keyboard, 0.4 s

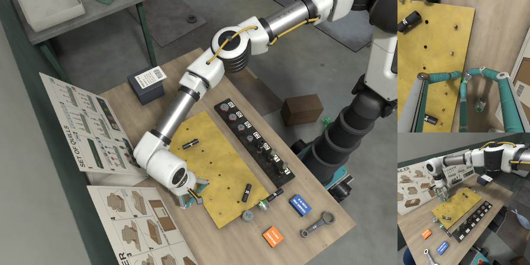R -53 921 288, 17 98 9, -96 19 -21, 24, tips 0 -13 197, 19 8 199, -19 10 199. Base. Camera 946, -3 87 50, 100 4 0

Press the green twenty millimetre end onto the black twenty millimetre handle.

> x17 thumb 0 -1 1
